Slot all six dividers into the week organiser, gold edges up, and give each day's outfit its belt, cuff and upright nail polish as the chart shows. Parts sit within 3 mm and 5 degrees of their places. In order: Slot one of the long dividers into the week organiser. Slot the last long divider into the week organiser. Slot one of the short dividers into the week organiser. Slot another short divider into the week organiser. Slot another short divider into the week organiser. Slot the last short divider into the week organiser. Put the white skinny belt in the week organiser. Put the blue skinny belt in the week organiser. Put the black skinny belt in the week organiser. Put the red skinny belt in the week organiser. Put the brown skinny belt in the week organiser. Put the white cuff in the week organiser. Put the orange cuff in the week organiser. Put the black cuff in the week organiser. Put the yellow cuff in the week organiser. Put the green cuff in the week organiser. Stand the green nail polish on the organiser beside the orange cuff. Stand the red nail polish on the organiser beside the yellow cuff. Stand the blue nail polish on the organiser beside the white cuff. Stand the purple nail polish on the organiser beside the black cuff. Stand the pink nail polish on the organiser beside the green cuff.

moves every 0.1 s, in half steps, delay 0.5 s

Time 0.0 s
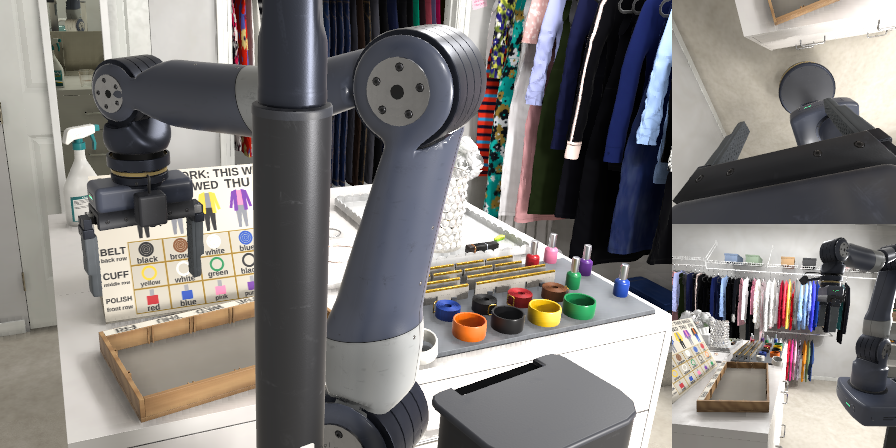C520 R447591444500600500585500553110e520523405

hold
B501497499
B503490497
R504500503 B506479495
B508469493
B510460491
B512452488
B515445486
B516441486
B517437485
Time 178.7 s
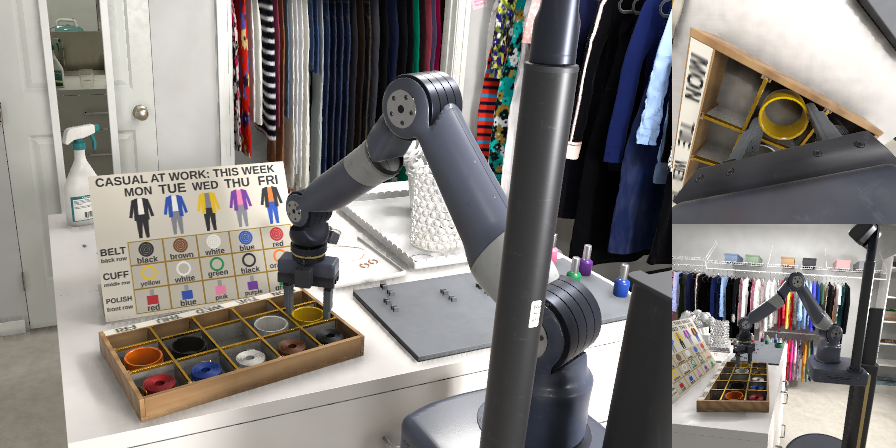C520 R491662560500600500597500477064e534548515

R504478498
R504458498
R506444499
R514440502
R544450508
R574468512
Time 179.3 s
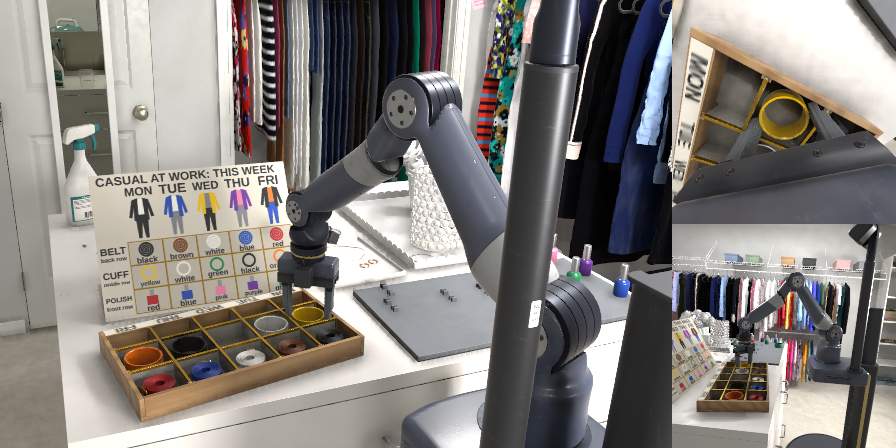C520 R491659560500600500597500478069e535547514

R595484515
R605494517500500500503
R609498515
R607500516
R609500515
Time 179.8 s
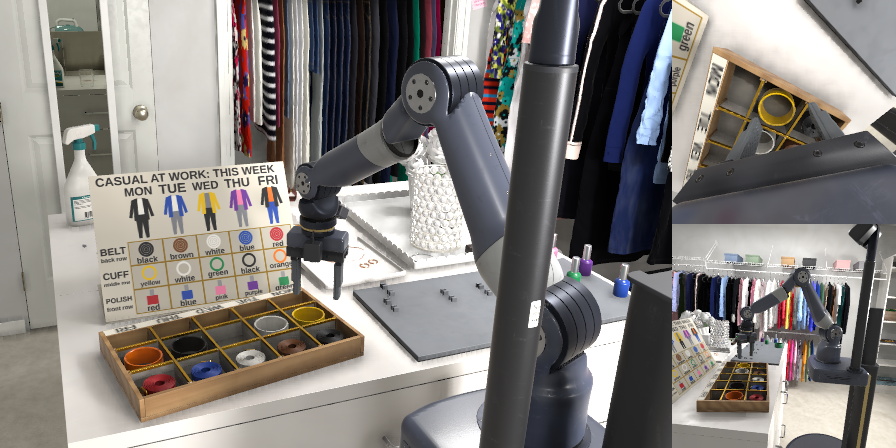C520 R499648561500600500597500477069e544540510

R609502515
R607502516
R610502517499500498504
R608500518
R608500518
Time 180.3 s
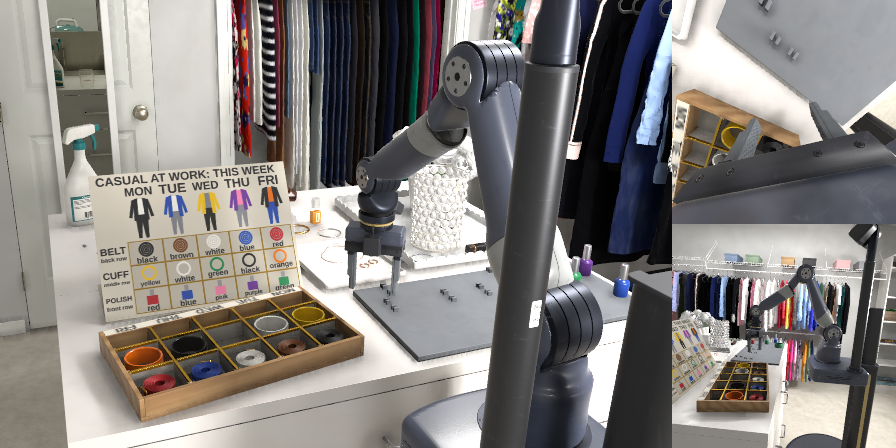C520 R528648566499600500597501478072e558534509

R608502518
R610502517500500500504
R610502517
R607502516
R605502517
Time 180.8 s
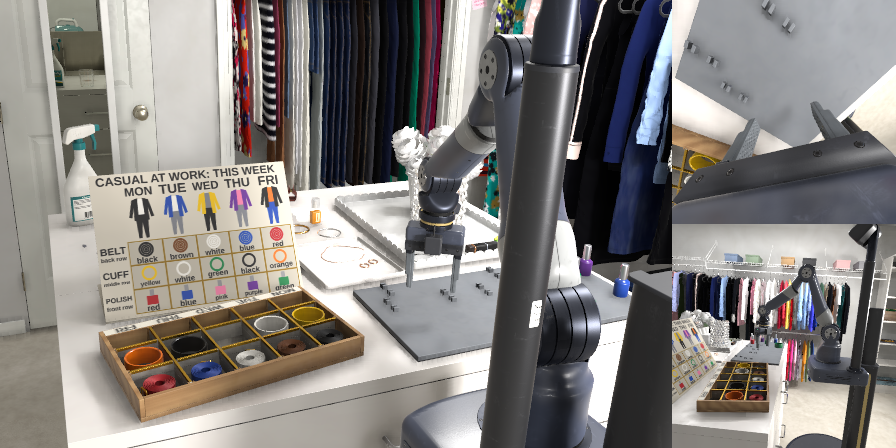C520 R557648571500600500597500478076e570533511

R607500516
R607502516
R608502518
R607502516
R607502516
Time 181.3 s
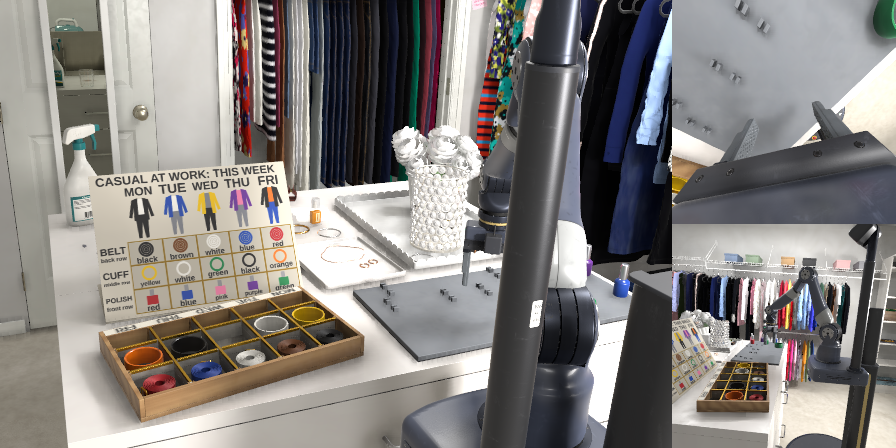C520 R586649576499600500597501478080e582534514

R600506515
R591510515
R569514510
R545516506
R521510503
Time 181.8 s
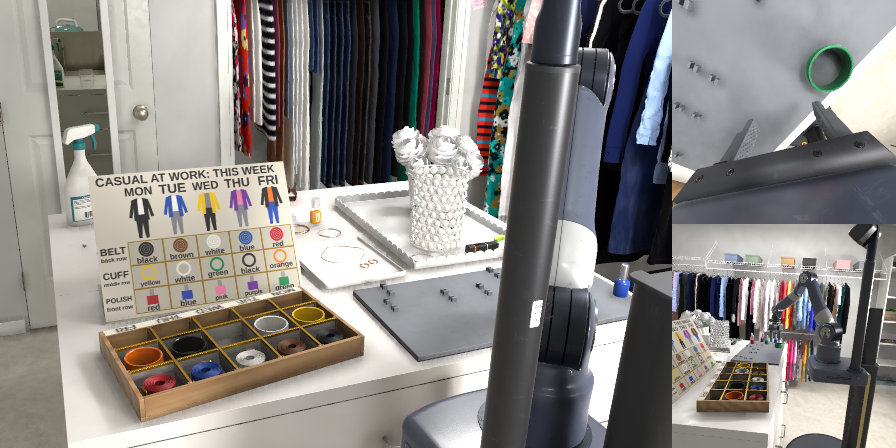C520 R616650580499600500597501478080e595538519

hold
hold
hold
hold
hold
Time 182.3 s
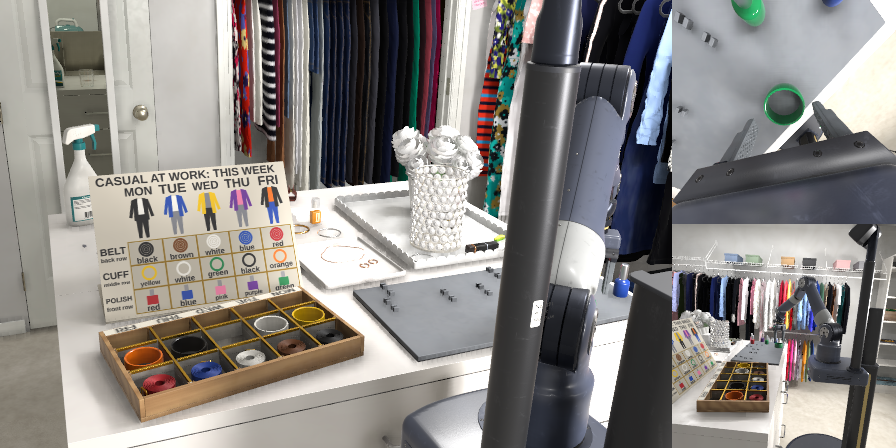C520 R632653583500600500597500478080e603544523

R495500498
hold
hold
hold
R502514499
R502528499
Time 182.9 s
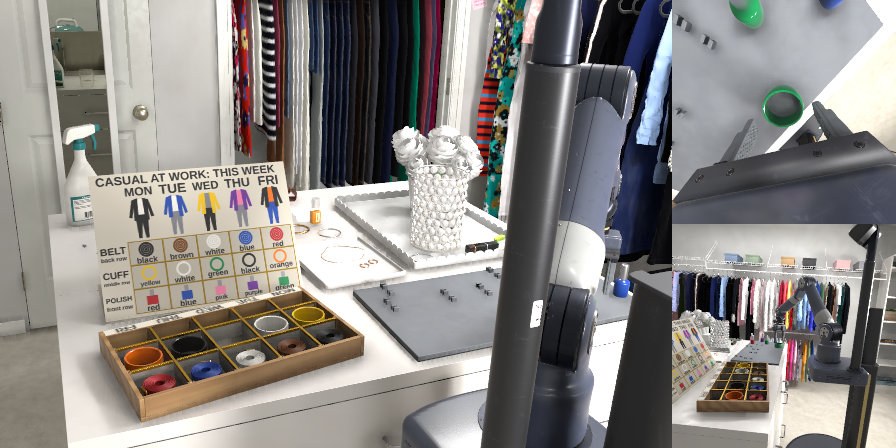C520 R632653583500600500597500478080e603544523

R499532498
R499526498
R499520498
R500514500
R500508500
R499502498
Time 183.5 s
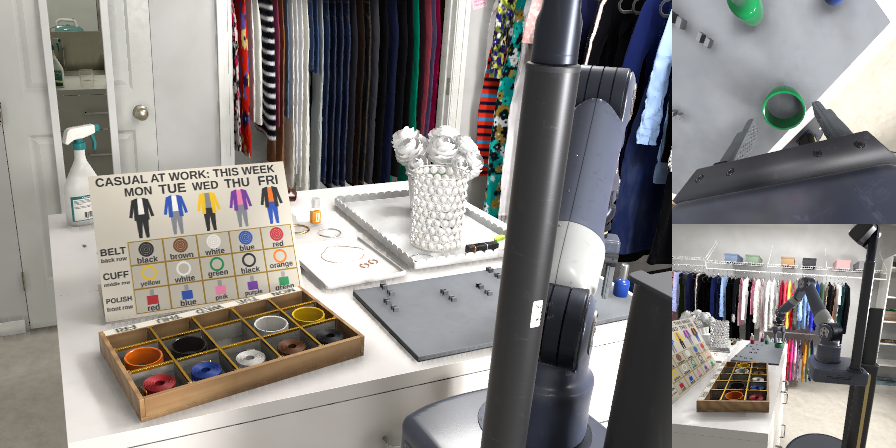C520 R632658583500600500597500478080e604546525

hold
R499498498500500500460
R499500498500500500460
R499500498500500500460
R499498498500500500460
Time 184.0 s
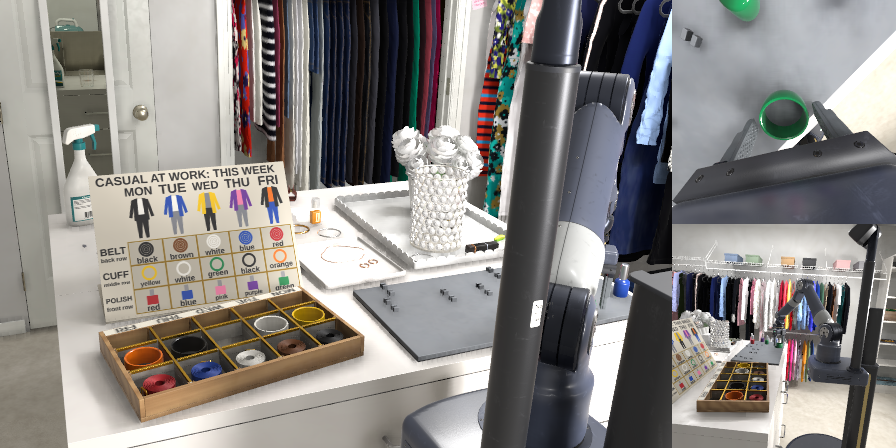C520 R632662583500600500597500478080e605547527

R500498500500500500490
R500498500500500500490
R499500498500500500490
hold
hold
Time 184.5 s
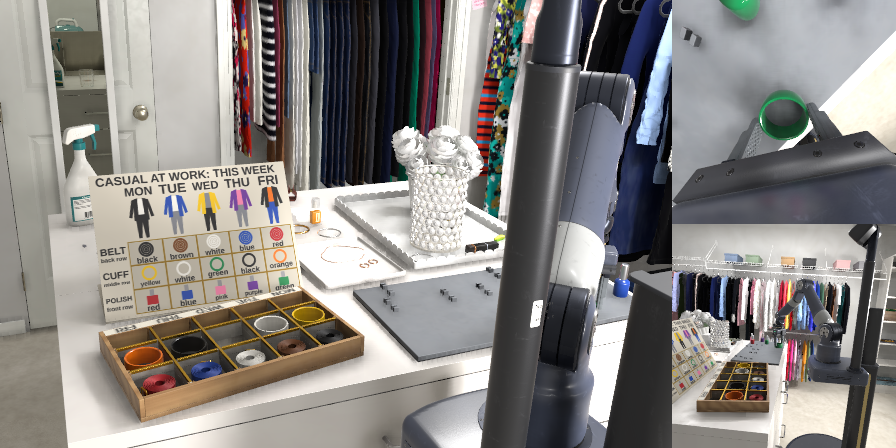C520 R632661583500600500597500478065e605547526

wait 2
R499478498
R499456498
R493444499
R480446496
R452456487
R421470477
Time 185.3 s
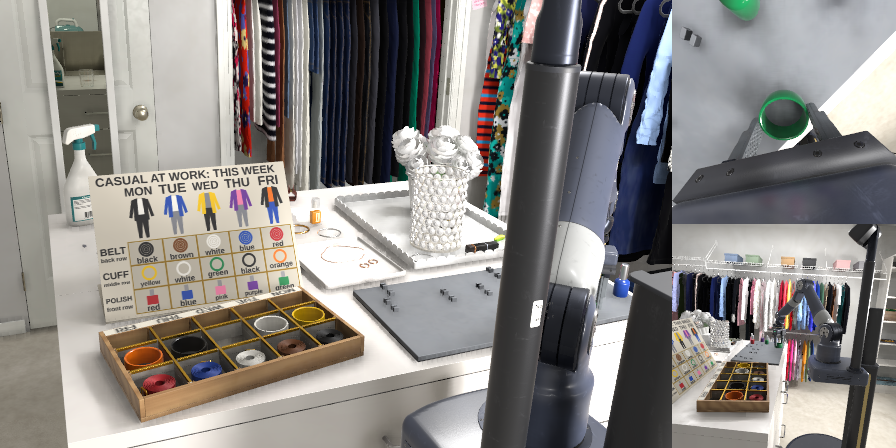C520 R632659583500600500597500478065e604547526

R401486473
R397494473
R394498472
R393498470
R393500470
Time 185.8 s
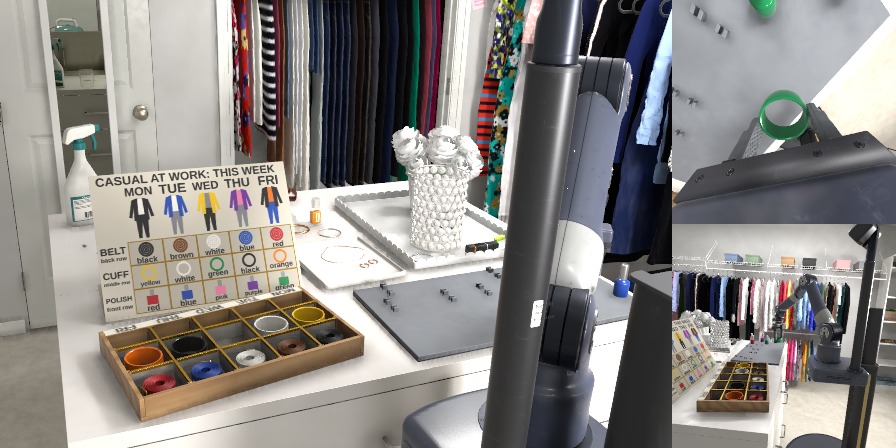C520 R619648580500600500597500478065e597539518

R396500471
R394498472
R394498472
R397500473
R395500474500500500500
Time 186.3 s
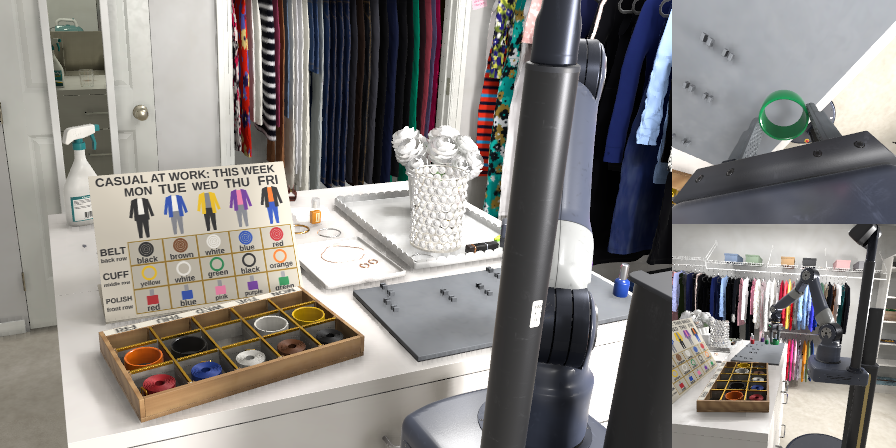C520 R590648572500600500597500477065e584533512

R392498473
R396498471
R396500471
R395500474
R395500474
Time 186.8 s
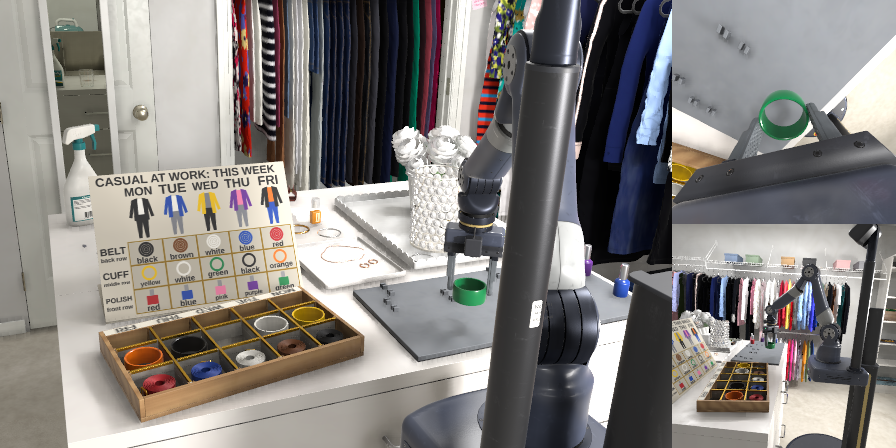C520 R564648566501600500597499477065e573530506

R395500474501500502500
R395500474
R397500473
R394500472
R395500474
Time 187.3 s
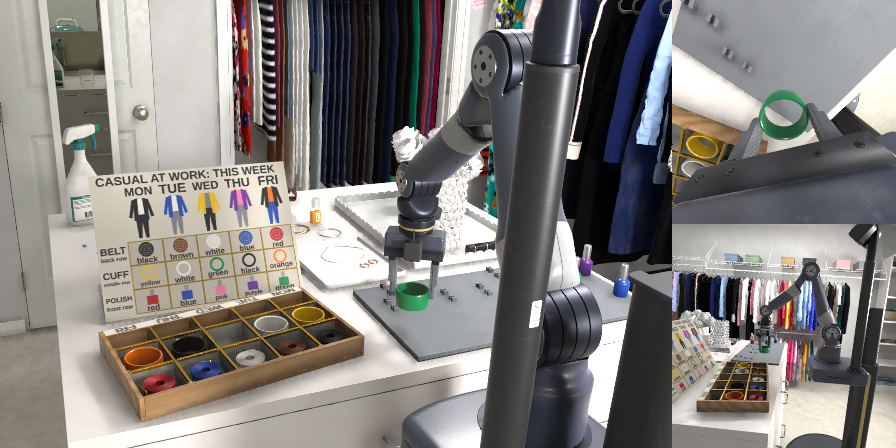C520 R535648558501600500597499477065e561531504

R395498474
R397500473
R397500473
R395500474
R394500472
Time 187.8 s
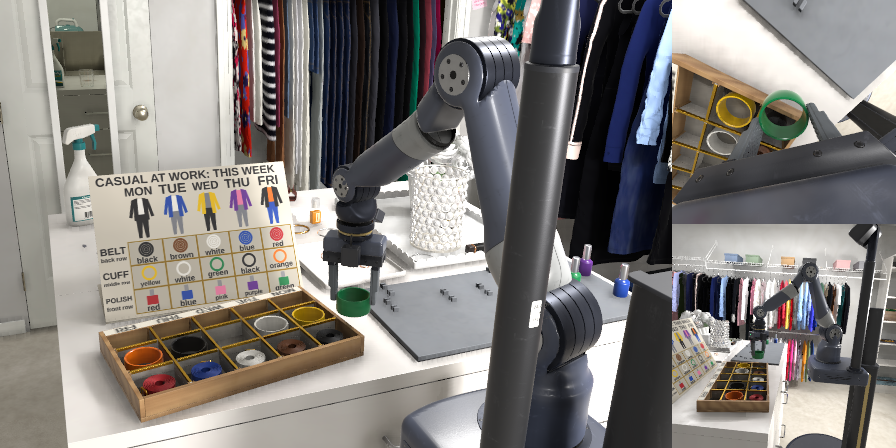C520 R504648550501600500597499477065e548534503

R397500473
R401502473
R409506476
R434512482
R459514488
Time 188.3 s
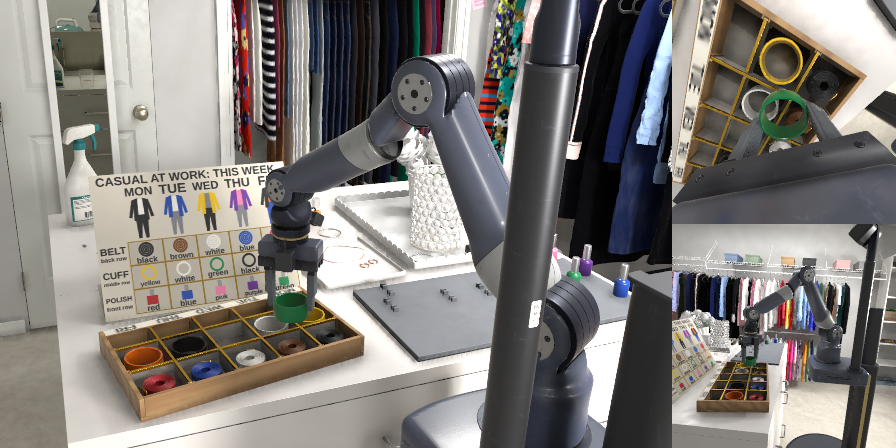C520 R477648543501600500597499477065e533542503

R482508495
R496502497
hold
hold
hold
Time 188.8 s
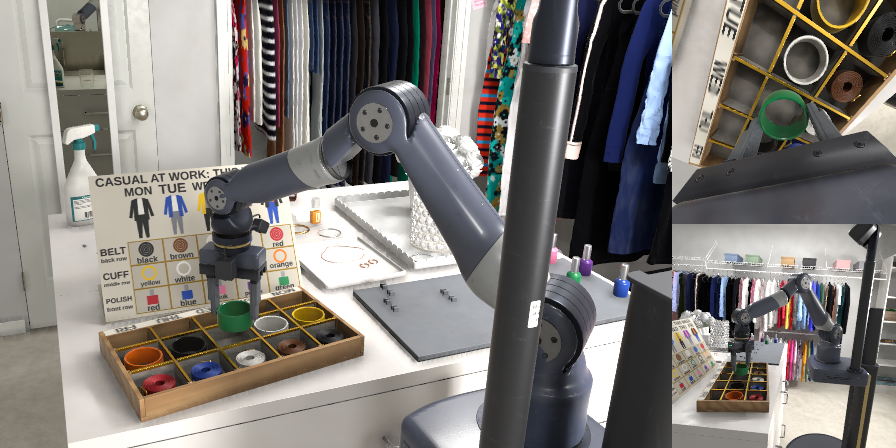C520 R456651538500600500597500477065e520551502

hold
R504498500
hold
R504498500
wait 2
R504508500
R504518500500498500500
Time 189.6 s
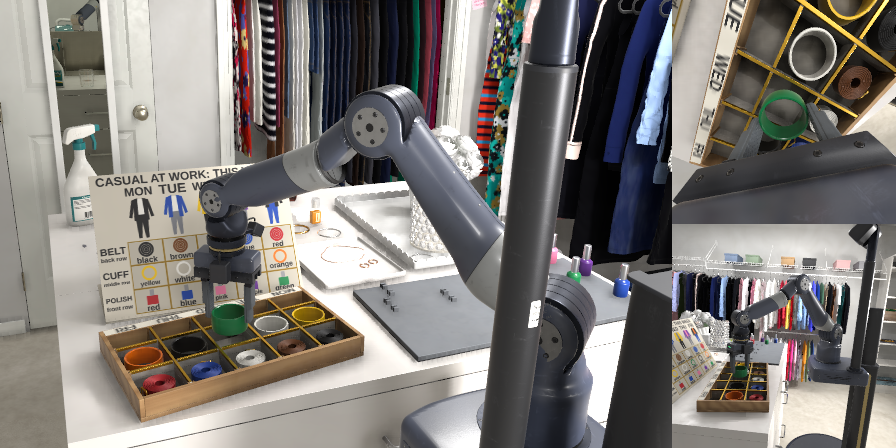C520 R456651538500600500597500477065e520551502

R504528500
R502530499
R502530499
R502528499
R502522499
R502516499
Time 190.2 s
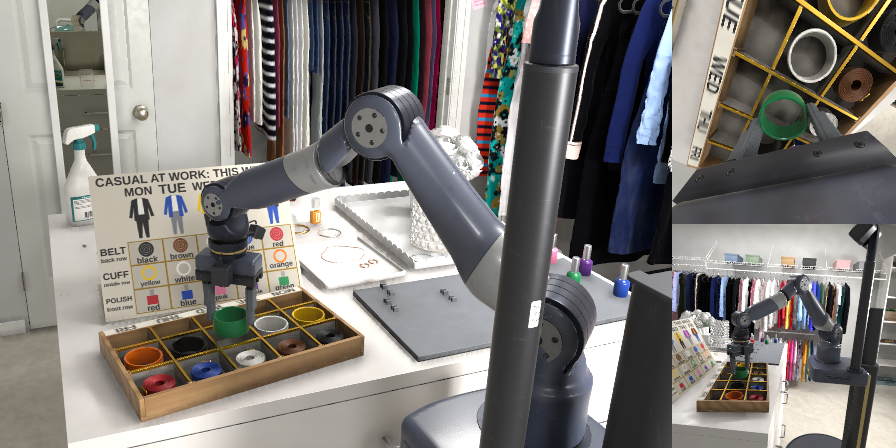C520 R456655538500600500598500478065e519553503

R504508498
hold
hold
R502498499500500500510
R502498499500500500504
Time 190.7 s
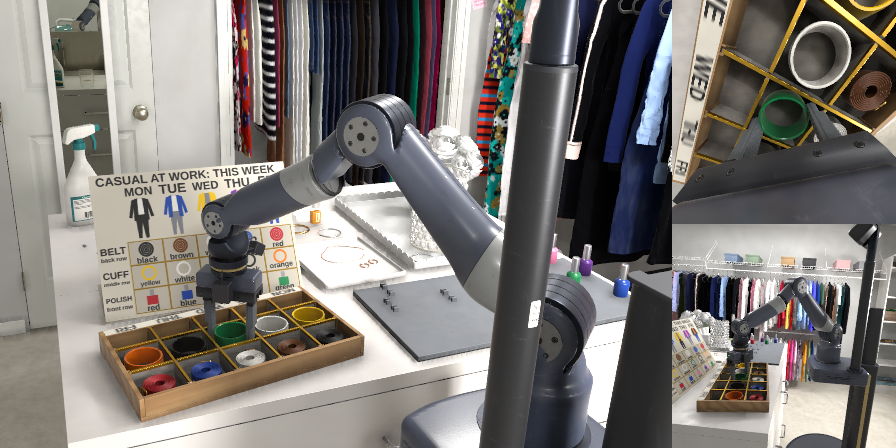C520 R456662538500600500598500478065e517556504

hold
hold
hold
hold
R503478501
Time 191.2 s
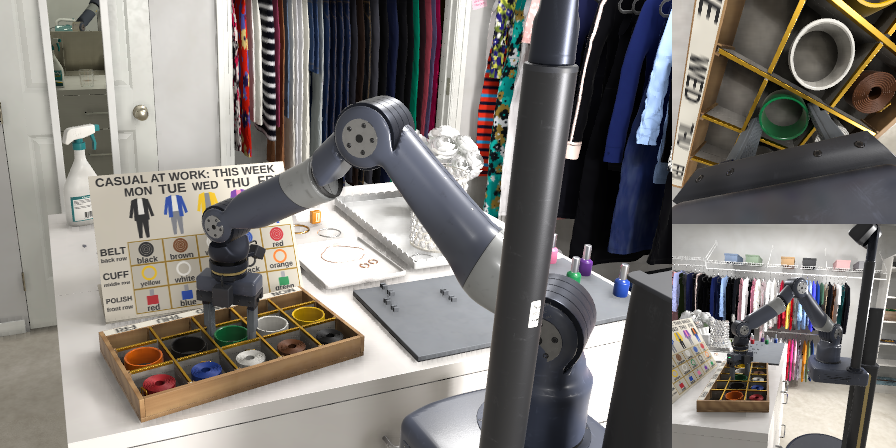C520 R456662538500600500598500478070e516556504

R503456501
R505432502
R511422504502502499500
R529426511
R551442520502502499500
R576460531504502498500
R593478538504502498496
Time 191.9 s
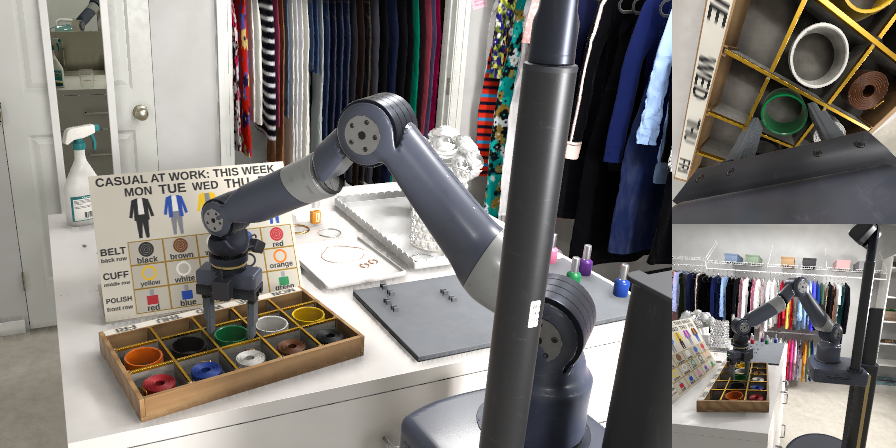C520 R456656538500600500598500478069e519553503

R598490540502502499500
R601496541502502499493
R601498541504504498500
R604498542504504498496
R604496542504502498500
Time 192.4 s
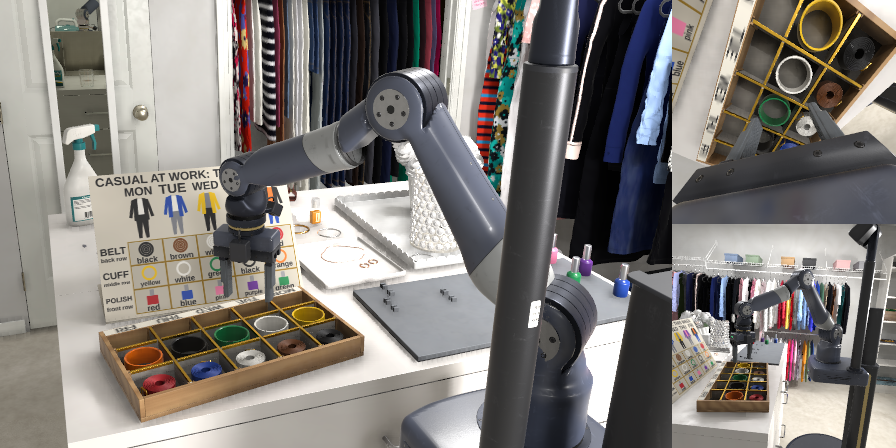C520 R469641544501600502597500477069e532542502

R604498542504502498496
R601498541504502498500
R598498540504502498496
R601498541504504498500
R604498542503504496497
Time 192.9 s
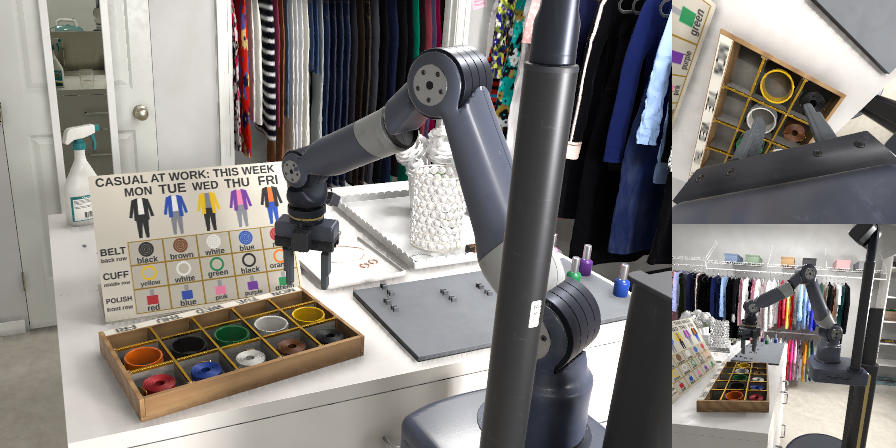C520 R496641555502600505597500474057e546535503

R601498541503502496500
R601498541504502498496
R601498541504502498500
R602498543504504498496
R602498543504504498500
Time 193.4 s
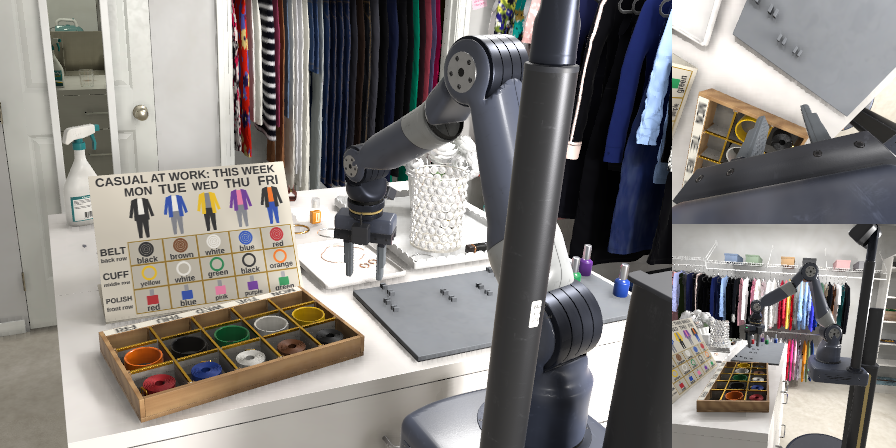C520 R523640567503600508596500471046e558532505

R601498541504502498500
R601498541504502498500
R599498542505504497500
R601500541
R599500542504502498497
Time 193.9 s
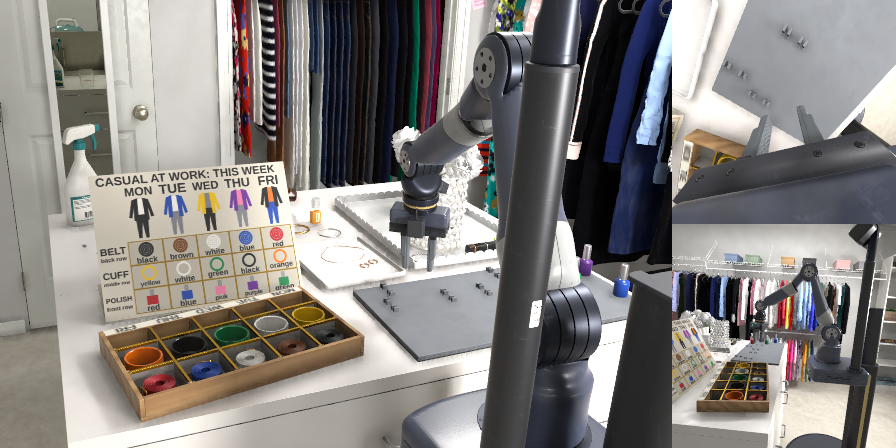C520 R550640578504599510595499469038e568532508

R602500543504502498500
R598498540504504498500
R601498541504504498500
R599498542504502498500
R598500540504502498500
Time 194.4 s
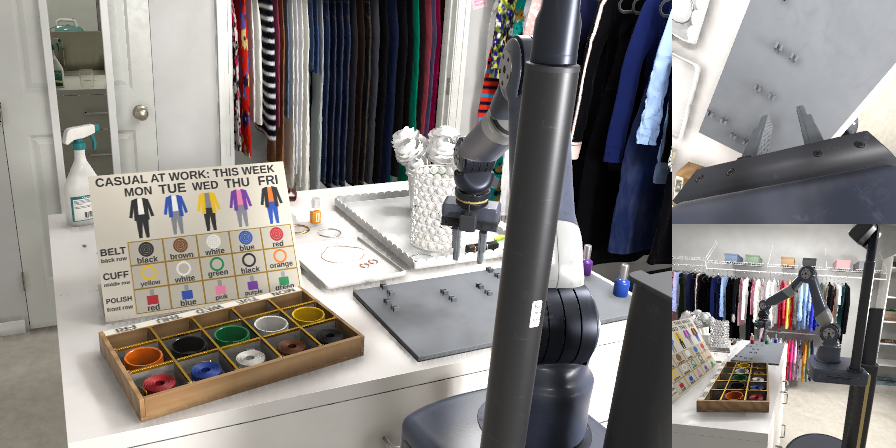C520 R578640590505599513594500467038e578534514

R598500540504502498500
R601498541505504497500
R601498541
R595502537504502498500
R585506535504502498500
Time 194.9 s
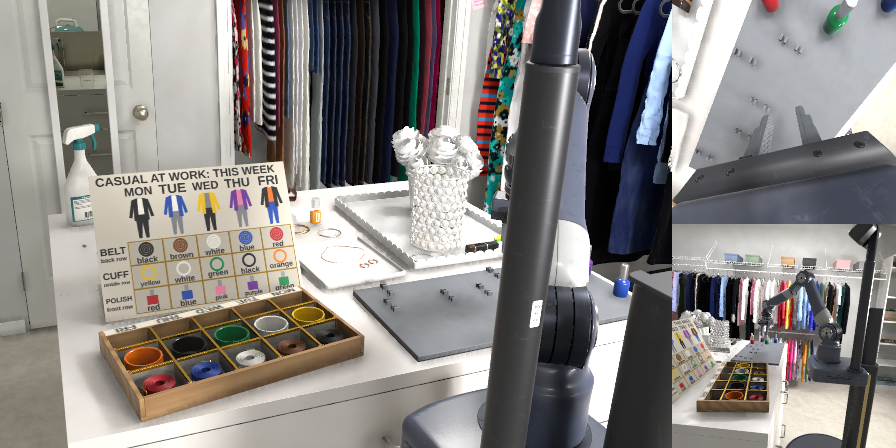C520 R605640602506599516594500465035e589540522

R565512525504502498500
R540516514
R519508507502502499500
hold
R499498498
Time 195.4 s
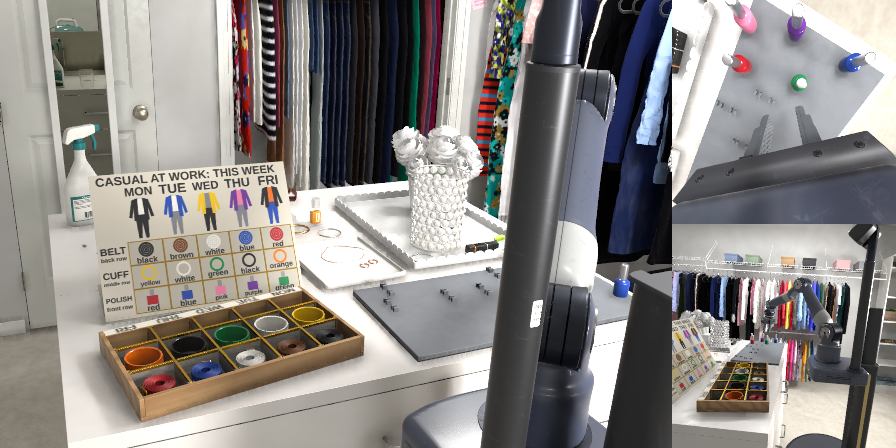C520 R631640613508598519593500462035e601550531

hold
hold
hold
R496498497
hold
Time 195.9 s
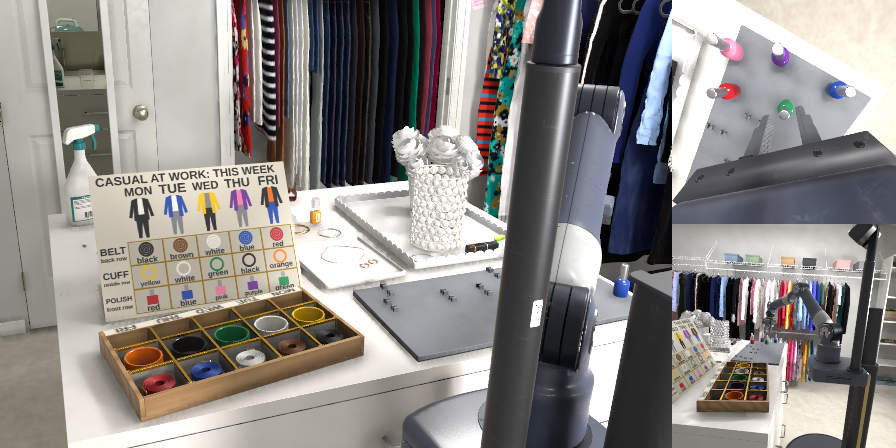C520 R639643616508598520592500461035e604553533

R496498497
hold
hold
hold
R499514498
R500530500
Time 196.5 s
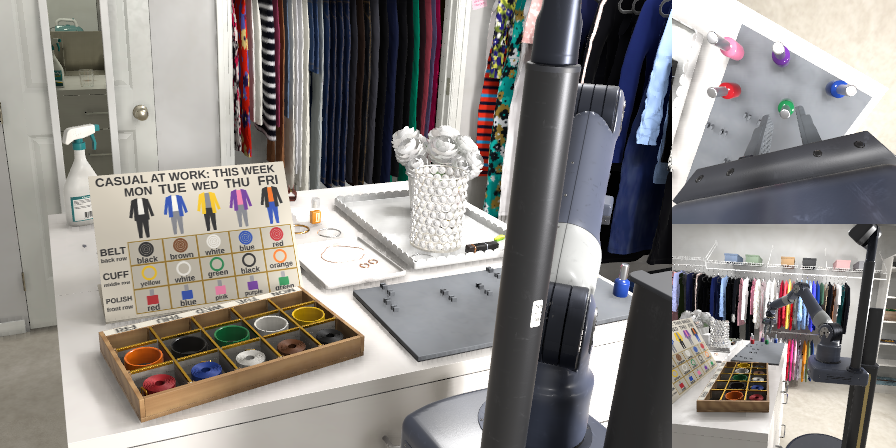C520 R639643616508598520592500461035e604553533

R499540498
R499540498
R499530498
R499522498
R499510498
R499502498
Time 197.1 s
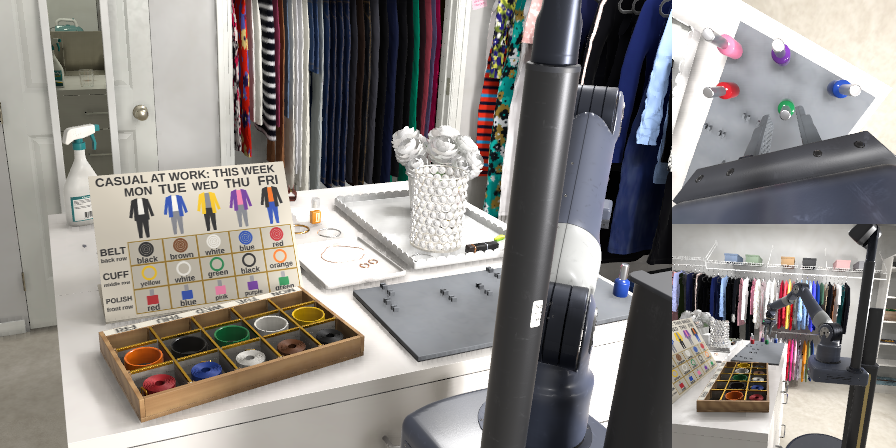C520 R639647616508598520592500461035e605555534

hold
R501498497500500500465
hold
hold
hold
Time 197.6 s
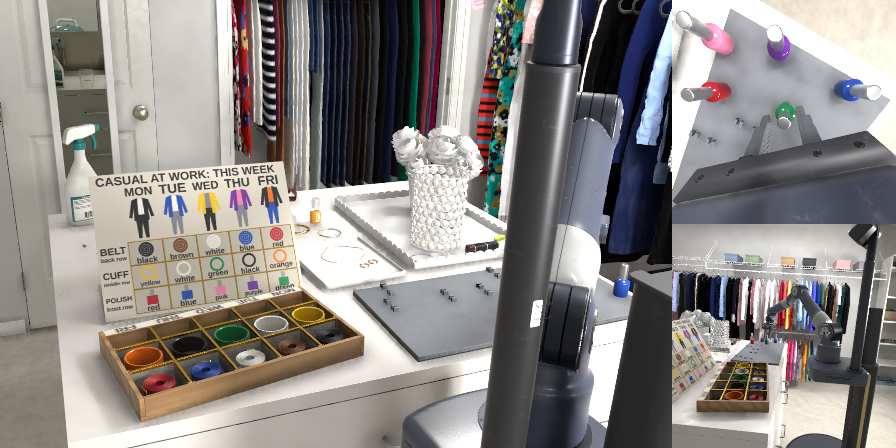C520 R639654616508598520592500461035e605557536

hold
hold
hold
hold
R499478498
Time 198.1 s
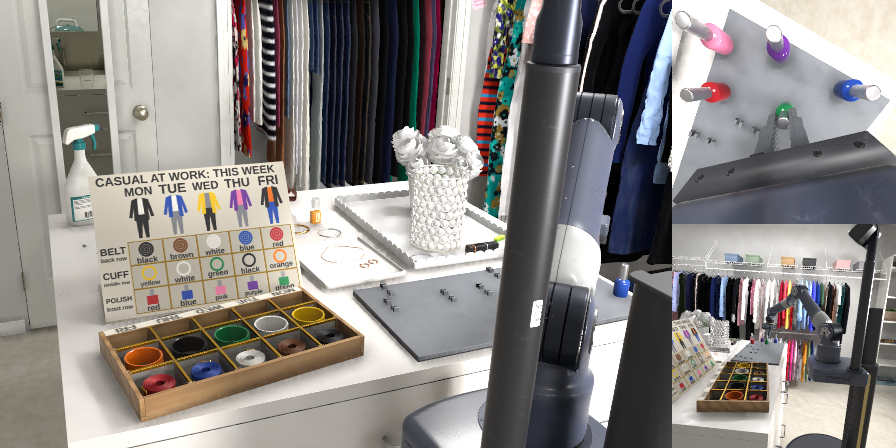C520 R639654616508598520592500461016e605557536

R497458499
R492444497500496500500
R481444491500492500500
R453456480497488499500
R424472469497484499500
R403484464497482499500
R398492462498480501500
R395498461496478502500
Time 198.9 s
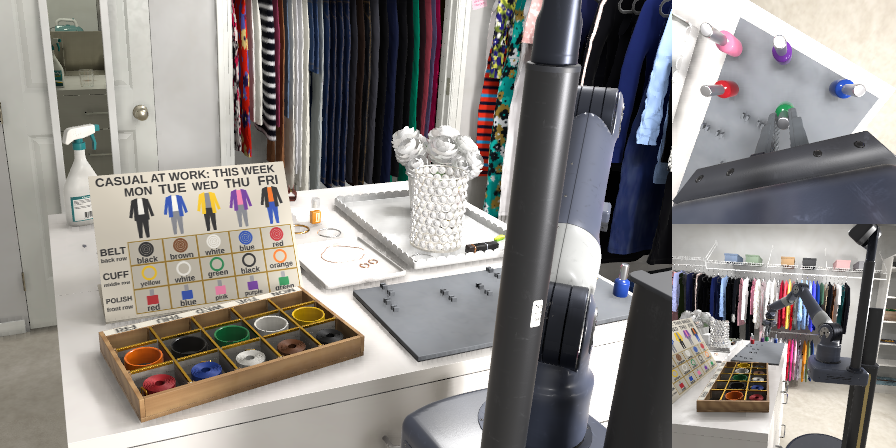C520 R636642615508598520594500465016e603552532

R397498460496480502500
R400498461496480502500
R396498458498478501500
R397498460497478499500
R397498460497480499500
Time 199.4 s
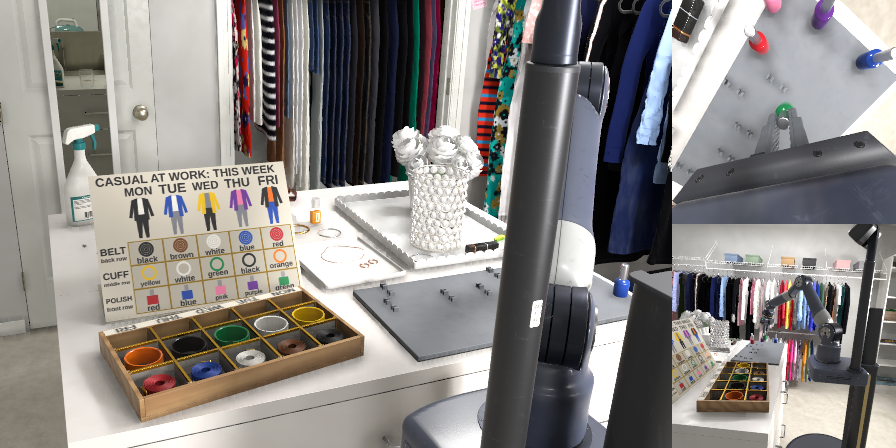C520 R610640605505598519598499483016e591541524

R398500462496480502500
R395500461499480503500
R397498460499480503500
R399498459498478501500
R401498463498478501500
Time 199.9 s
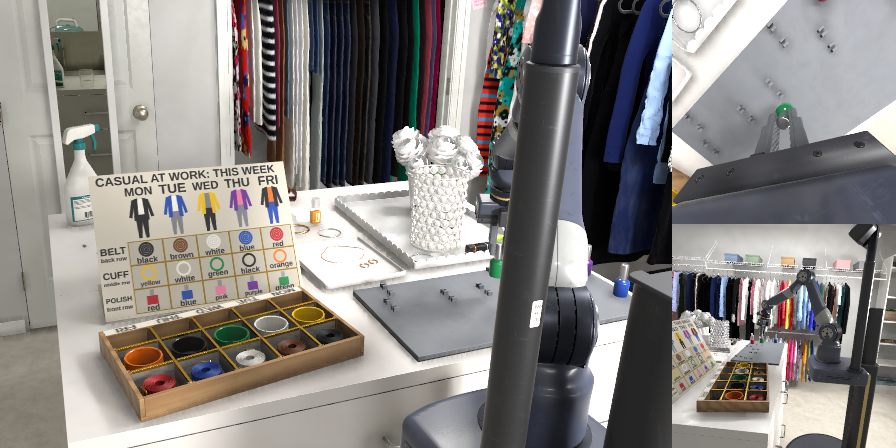C520 R582640594502599517600498502016e580535516

R398500462498480501500
R398500462498480501500
R398498462499480503500
R398498462499480503500
R400498461499478503500
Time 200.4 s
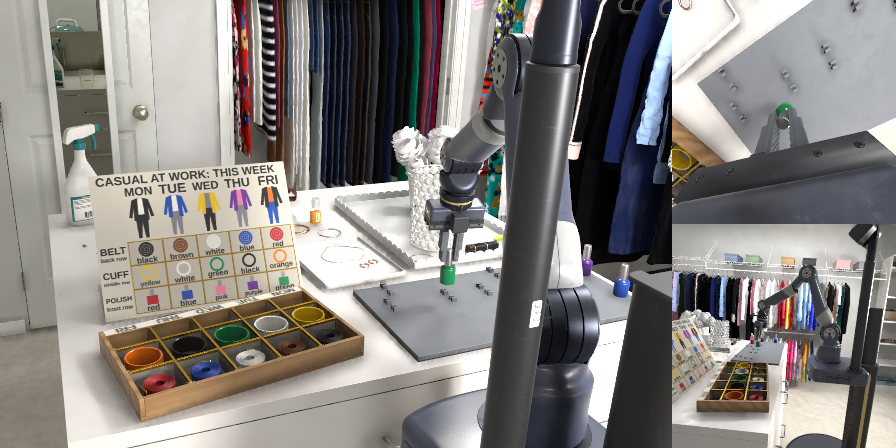C520 R556640585498599516598498520016e570532509

R398500462499478503500
R398500462499480503500
R401498463499480503500
R400498461499478503500
R400500461501480502500
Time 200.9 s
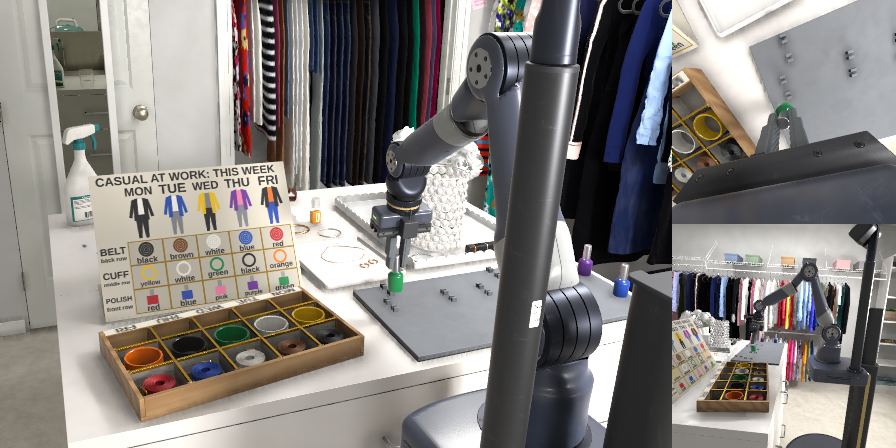C520 R528640574495599514592499538016e561532506

R398500462501480502500
R401500463499480503500
R398498462499478503500
R398498462501478502500
R403498462501480502500
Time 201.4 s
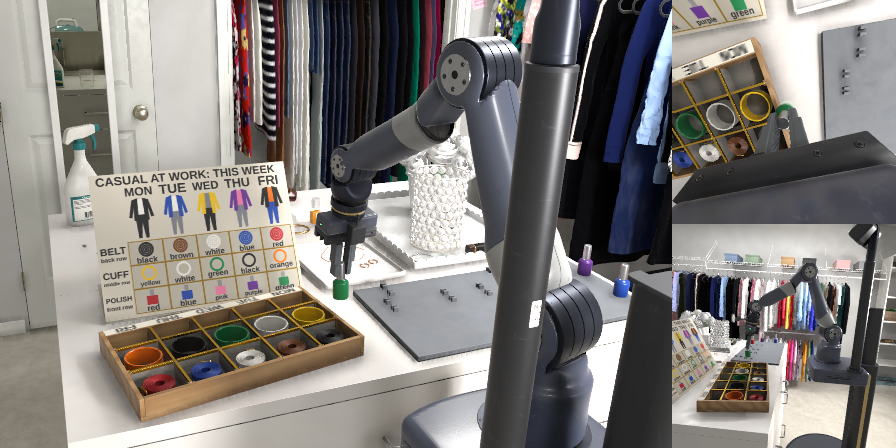C520 R497640563491599513582500557016e550534504

R403500462502480504500
R400500461502480504500
R400498461501478502500
R401498463501478502500
R400498461502480504500
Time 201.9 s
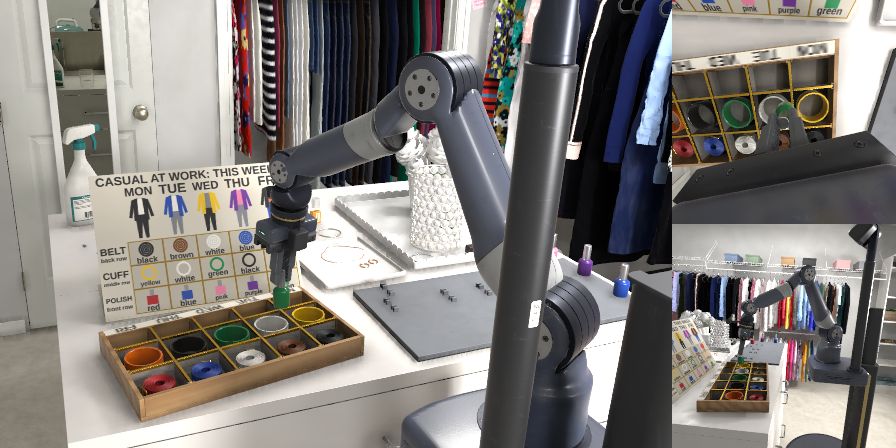C520 R472640554488599511571501571016e536540503

R403498462502480504500
R403498462502480504500
R401500463502480504500
R405502463502480504500
R413506466502482504500
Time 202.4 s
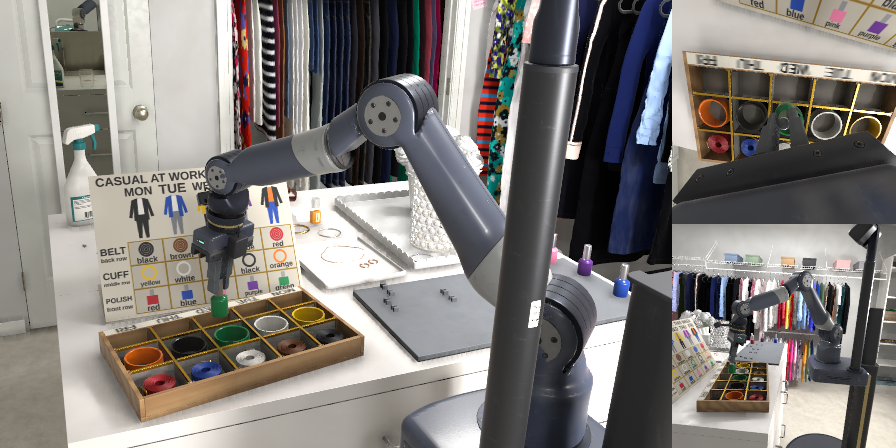C520 R444640543484598509555501583016e521550501

R435512475502486504500
R459514484501490502500
R483508492501496502500
hold
hold
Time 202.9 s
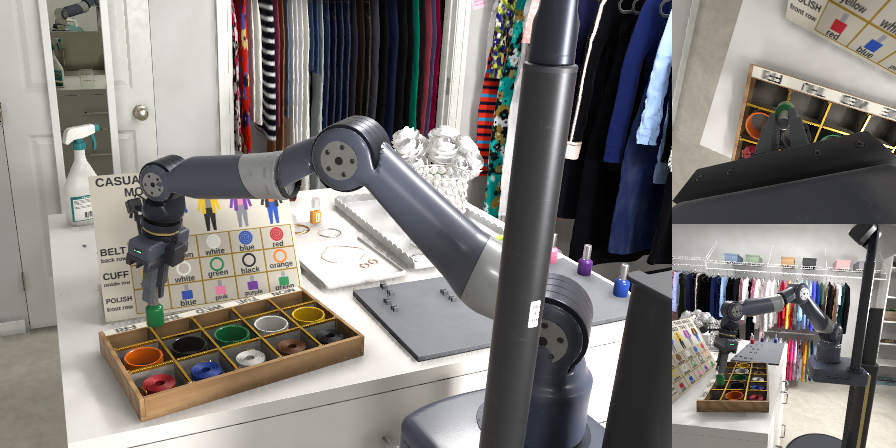C520 R417641533481598508539500592016e505567498

hold
hold
hold
R504496500
R507496501
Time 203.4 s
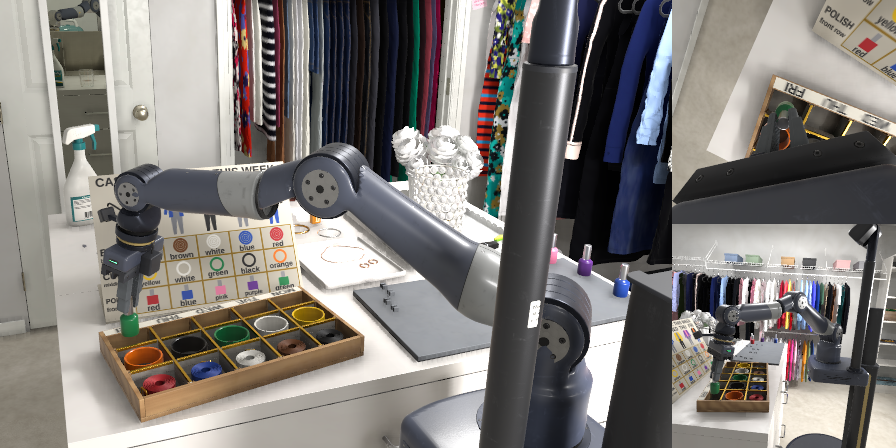C520 R411643531480598507535500594016e502573498

hold
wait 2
R502508499
R502520499
R502528499
R502530499
